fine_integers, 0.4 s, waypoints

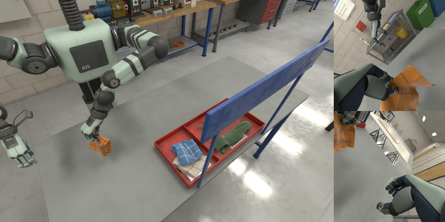R 348 -377 169, 0 0 -100, 100 4 0, 35, tips 13 16 105, 18 63 105, 3 63 105, -11 63 102. L 394 -142 173, 0 -1 -100, -17 99 -1, 0, tips 13 -27 105, 18 -41 105, 4 -40 105, -11 -38 103. Base. Camera 927 -124 770, -57 39 -72, 57 82 -1
34793,-37662,16919,21717,22695,-29,3452,1274,1565,10470,1753,6257,10506,312,6296,10548,-1052,6300,10221,39360,-14166,17302,2616,-31297,172,17,1268,-2730,10469,1835,-4058,10490,435,-3955,10529,-1101,-3836,10264,0,0,0

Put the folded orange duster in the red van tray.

34799,-37665,16906,21721,22689,-30,3486,1258,1542,10455,1712,6348,10502,309,6290,10552,-1011,6366,10250,43178,-2275,19613,10059,-29697,-223,0,1662,-5766,9070,1514,-2384,9577,396,-3027,9986,-1095,-3813,10254,6,8,2
